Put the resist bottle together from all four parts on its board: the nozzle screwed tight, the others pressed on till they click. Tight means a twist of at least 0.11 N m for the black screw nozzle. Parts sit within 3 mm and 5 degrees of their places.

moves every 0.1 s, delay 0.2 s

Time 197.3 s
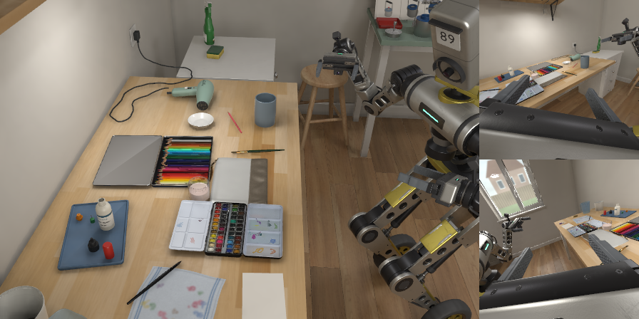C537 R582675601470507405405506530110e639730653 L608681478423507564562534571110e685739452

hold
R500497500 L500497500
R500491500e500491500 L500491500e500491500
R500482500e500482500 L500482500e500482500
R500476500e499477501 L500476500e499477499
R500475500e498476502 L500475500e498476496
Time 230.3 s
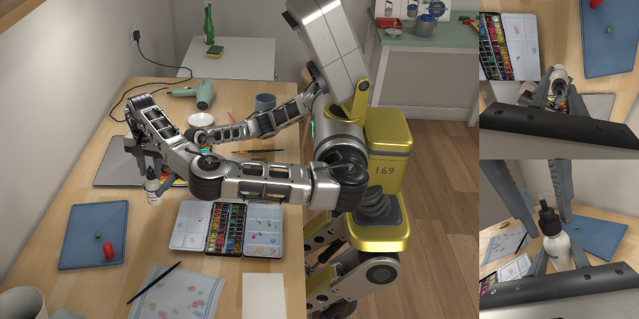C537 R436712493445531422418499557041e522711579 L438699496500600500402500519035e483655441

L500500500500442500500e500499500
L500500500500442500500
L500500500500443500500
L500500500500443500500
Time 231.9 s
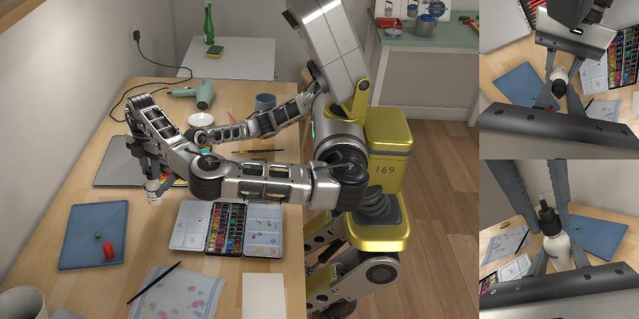C537 R436712493445531422418500557041e523710579 L439699496500600500583500444027e483655441

L500500500500555500500
L500500500500557500500
L500500500500557499500e501497500
R501500500500500500500 L500500500500557499500
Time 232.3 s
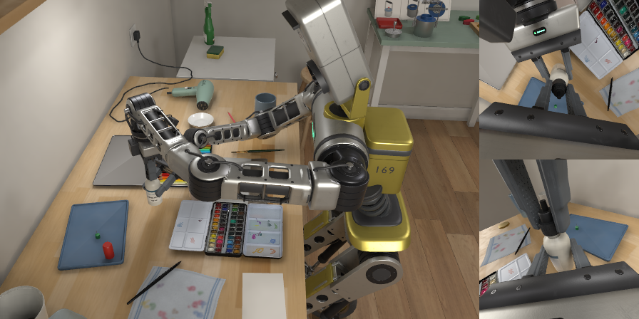C537 R436712493445531422418500558041e523710579 L438699496500600500533500405027e483656441

L500500500500557500500
L500500500500557500500
L500500500500557500500e500499500
L500500500500557500500
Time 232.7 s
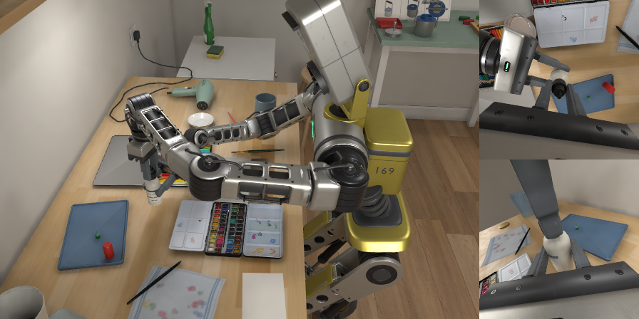C537 R436712493445531422418500558041e522711579 L439699496500600500451500413027e483655441

L500500500500557500500
L500500500500557500500e500498500
L500500500500557500500
L500500500500557500500
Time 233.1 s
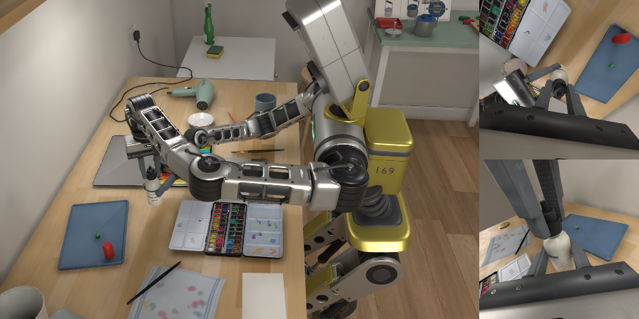C537 R437712493445531422418500558041e523711579 L438699496500600500403500478027e483655440

L500500500499558500500
L500500500499558500500e499498503
L500500500500557499500
L500500500500557499500
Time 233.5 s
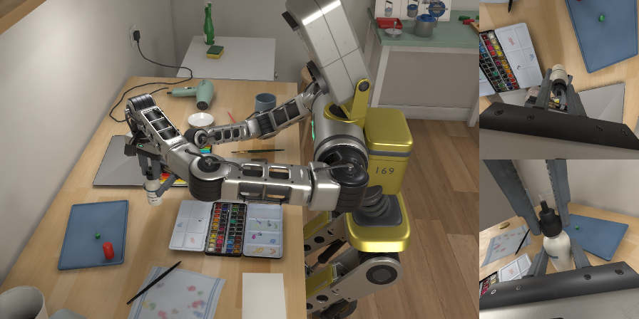C537 R437712493445531422418500558041e523711579 L438699496499600500419500558027e483655440

L500501500500557500500
L500500500500557500500e500497500
L500500500500557500500
L500500500500553500515
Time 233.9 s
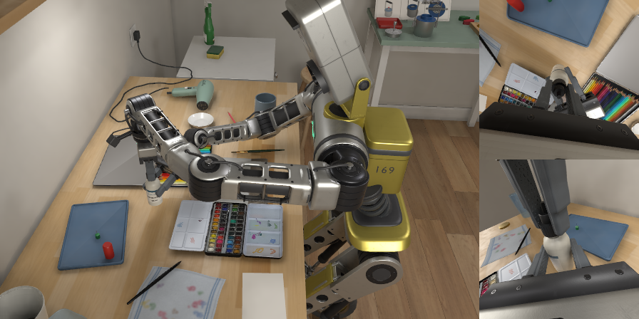C537 R437712493445531422418500558041e523711579 L438699496500600500489499599027e483656440

L500500500499534500508
L500500500499513500500
hold
hold
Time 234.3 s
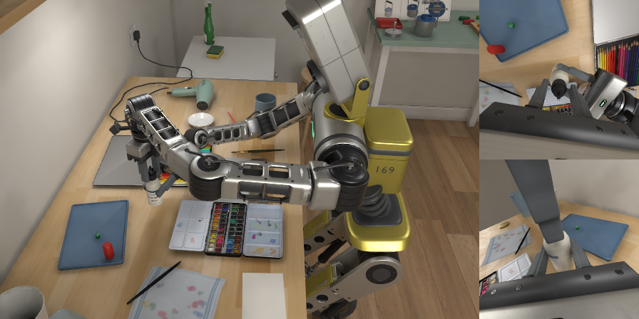C537 R437712493445531422418500558041e523710579 L438700496500600500548500588035e483655440

hold
L500500500500476500500
L500500500500452500500e501498499
L500500500500443500500
L500499500500442501500
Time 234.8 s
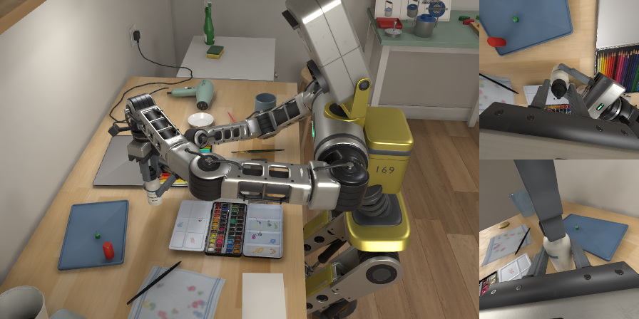C537 R437712493445531422418500558041e523710579 L438700496500600500527500596035e483655441

L500500500500442500500
L500501499500442500500
L500500500500442500500e500498500
L501500500500442500500
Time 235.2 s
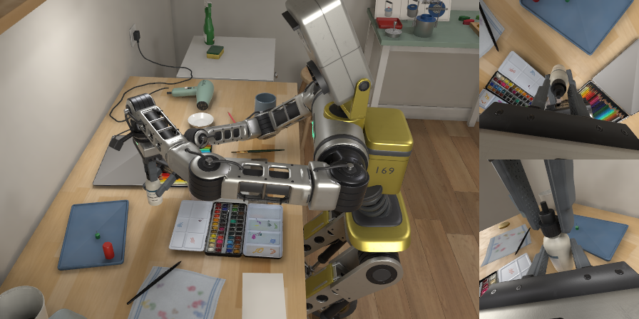C537 R437712493445531422418500558041e523711579 L438699496500600500445500584035e483655441

L500499500500442500500
L500501500499442500500
L500500501499441500500e501498501
L501500500500441501500
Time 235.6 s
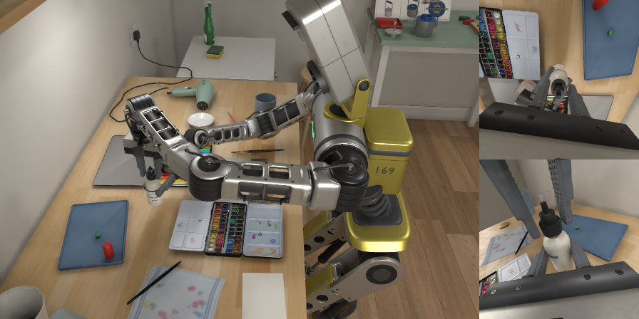C537 R437712493445531422418500558041e523711579 L438699496500600500401500514035e483655440

L500499499500442501500
L500500500500442500500
L500500501500442500500e501499500
L500500500500442500500
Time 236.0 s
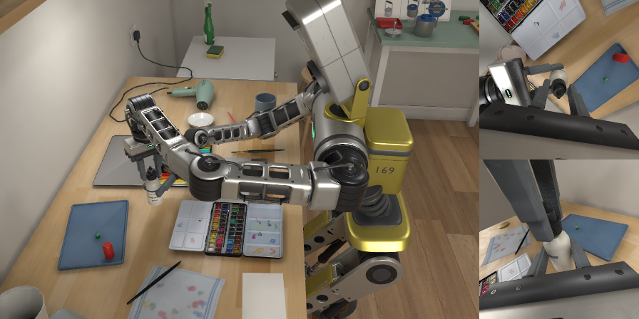C537 R437712493445531422418500558041e523711579 L438699496500600500425500434035e483655440

L500499499500442500500
L500500500500442500500
L500501501500442500500e500499500
L500500500500442500500
